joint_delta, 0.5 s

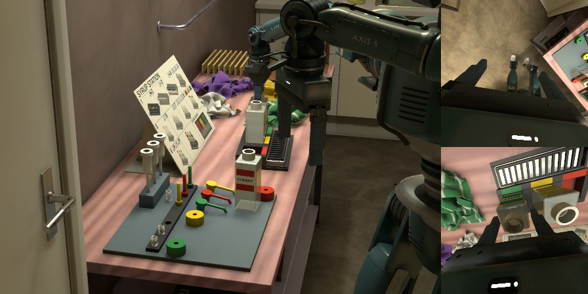R joints 49 97 -106 36 -37 65 133, 95 -810 145, 0 0 -100, 46 89 0, 65. L joints 126 43 -104 98 117 -98 53, 436 202 438, 0 0 -100, 0 -100 0, 110. Torso joints 462. Base. Camera 909 1178 884, -30 -87 -39, -95 33 0

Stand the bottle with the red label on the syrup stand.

R522607645656324541513503 L500500500499500499500500 B500500500
